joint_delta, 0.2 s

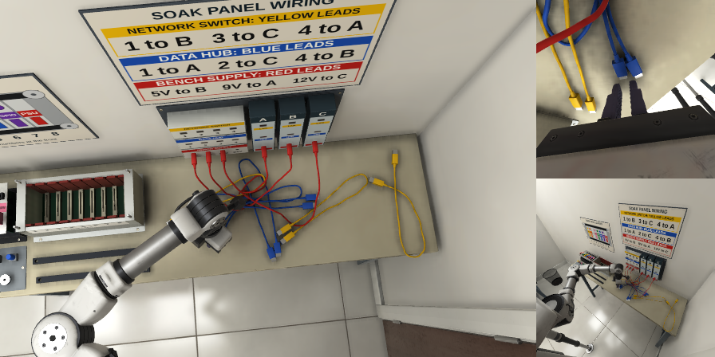R joints -44 86 90 111 91 102 -13, 670 -59 21, -11 16 -98, -82 -58 0, 15. Torso joints 601. Base. Camera 491 -165 1189, 24 -6 -97, -25 -97 0

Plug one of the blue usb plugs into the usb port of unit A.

R509495508491506495501500 B500500500
